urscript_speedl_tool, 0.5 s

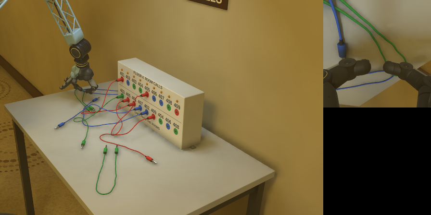R -396 840 1939, -4 95 30, -94 -14 30, 20, tips 0 -23 158, 30 119 162, 0 20 160, -30 125 157. Base. Camera 888, 1 43 90, 100 -3 0

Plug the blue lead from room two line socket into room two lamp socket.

speedl(in_tool([0.028, -0.112, -0.045, 0.12, 0.01, -0.03]), a=5)
rq_move(222)
set_thumb([0.000, 0.000, 0.000])
set_index([0.000, 0.000, 0.000])
set_middle([0.000, 0.000, 0.000])
set_ring([0.000, 0.000, 0.000])
set_base([0.000, 0.000, 0.000])
